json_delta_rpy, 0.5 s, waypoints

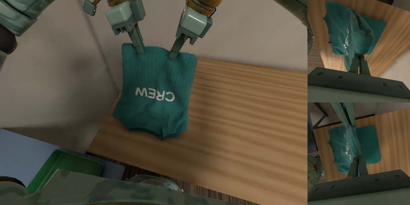R 514 -3 268, 10 31 -94, 99 -9 8, 6. L 525 104 269, 5 -29 -96, 99 -9 8, 5. Base. Head 9 54. Camera 189 11 448, 58 9 -81, 15 -99 0

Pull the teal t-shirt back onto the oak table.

{"right": {"position": {"x": -40.0, "y": 3.8, "z": 57.9}, "rotation": {"roll": -0.1, "pitch": -0.6, "yaw": 0.0}, "grip": 0.03}, "left": {"position": {"x": -39.9, "y": 4.3, "z": 57.6}, "rotation": {"roll": 0.1, "pitch": -0.7, "yaw": 0.0}, "grip": 0.03}, "base": {"forward": 0.2, "left": 0.0, "turn_left": 0.0}}
